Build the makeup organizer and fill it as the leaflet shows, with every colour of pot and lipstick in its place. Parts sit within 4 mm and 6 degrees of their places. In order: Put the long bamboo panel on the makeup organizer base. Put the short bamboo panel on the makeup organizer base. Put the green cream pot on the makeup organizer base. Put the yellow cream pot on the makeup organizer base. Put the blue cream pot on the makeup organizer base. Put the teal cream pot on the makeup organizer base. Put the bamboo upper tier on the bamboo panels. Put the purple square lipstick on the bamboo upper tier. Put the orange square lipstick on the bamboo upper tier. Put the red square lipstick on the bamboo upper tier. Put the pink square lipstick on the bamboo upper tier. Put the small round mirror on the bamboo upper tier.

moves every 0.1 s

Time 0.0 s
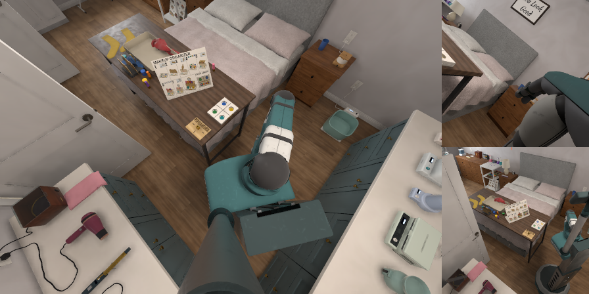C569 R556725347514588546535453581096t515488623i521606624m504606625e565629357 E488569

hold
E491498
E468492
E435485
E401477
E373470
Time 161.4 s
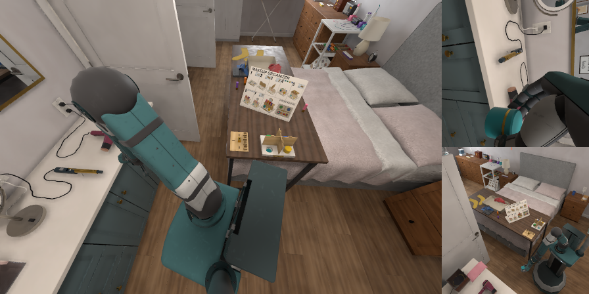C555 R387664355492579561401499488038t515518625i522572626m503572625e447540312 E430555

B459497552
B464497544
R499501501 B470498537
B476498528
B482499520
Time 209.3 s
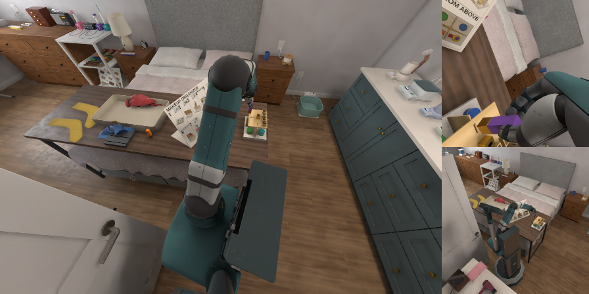C555 R543645436537593504490500600014t517532625i521562626m505562625e506546336 E430555

B555497432
B548497441
B539498452
R501500500 B528499466
B516499481
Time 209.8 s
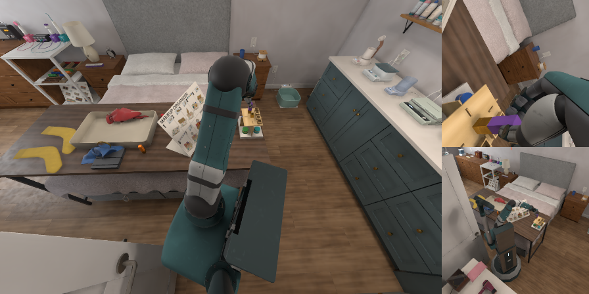C555 R543645436537593504490500600014t517532625i521562626m505562625e505546336 E430555

R500500500t499508498
R500499499
hold
R499500500
hold
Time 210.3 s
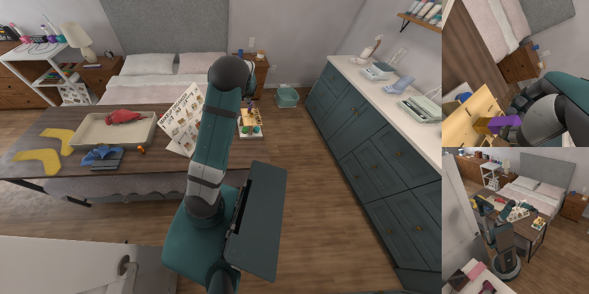C555 R542645436537593504490500599015t516532625i521562626m505562625e504546337 E430555

hold
hold
hold
R506503509
R514506519500501500500
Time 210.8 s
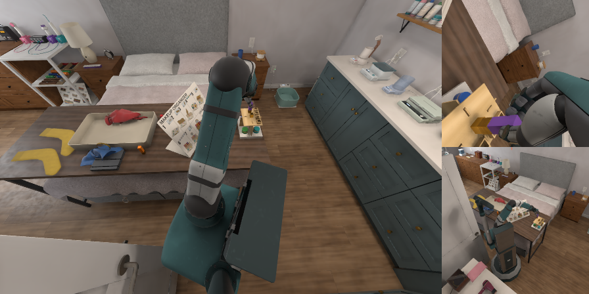C555 R544645439537593504490500600015t516532625i521562626m505562625e505547338 E430555

R522510531499502501500
R527512538500502501500
R530514541500502500500
R528514539500502500500
R520515528
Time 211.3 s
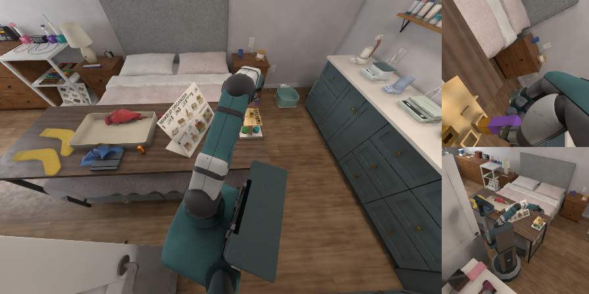C555 R557652457536593500494502600015t516532625i521562626m505562625e512565352 E430555

R511515516501501500500
R504509506
hold
hold
hold
R500501500501501500500
